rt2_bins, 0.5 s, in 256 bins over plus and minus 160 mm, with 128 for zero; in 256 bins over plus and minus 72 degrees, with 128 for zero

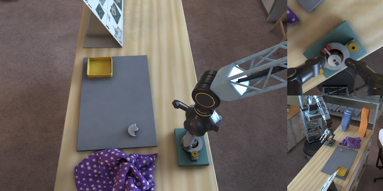R 693 -5 74, 0 1 -100, -5 -100 -1, 42, tips 0 -34 176, 30 125 157, 0 32 178, -30 125 157. Camera 583 498 952, 33 -51 -80, -83 -56 2

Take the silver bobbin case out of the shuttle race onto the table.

0 128 128 121 128 128 127 184 128 128 128 128 128 128 128 128 128 128 128 128
